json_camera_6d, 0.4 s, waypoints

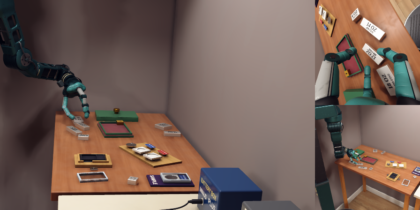R -321 34 1949, 32 89 -32, -52 45 73, 59, tips 0 -39 155, 31 18 155, -32 19 155. Base. Camera 1393, 7 -97 -21
{"arm": {"position": [-0.321, 0.034, 1.949], "rotation": [-0.795, 0.068, -0.603, -0.515, 0.448, 0.730], "gripper": 0.059, "thumb": [0.000, -0.039, 0.155], "index": [0.031, 0.018, 0.155], "middle": [-0.032, 0.019, 0.155]}, "base": [0.000, 0.000, 0.000]}

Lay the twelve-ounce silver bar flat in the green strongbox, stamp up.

{"arm": {"position": [-0.316, 0.044, 1.941], "rotation": [-0.801, 0.077, -0.593, -0.594, 0.016, 0.804], "gripper": 0.092, "thumb": [0.000, -0.054, 0.152], "index": [0.047, 0.028, 0.152], "middle": [-0.047, 0.027, 0.153]}, "base": [0.000, 0.000, 0.000]}
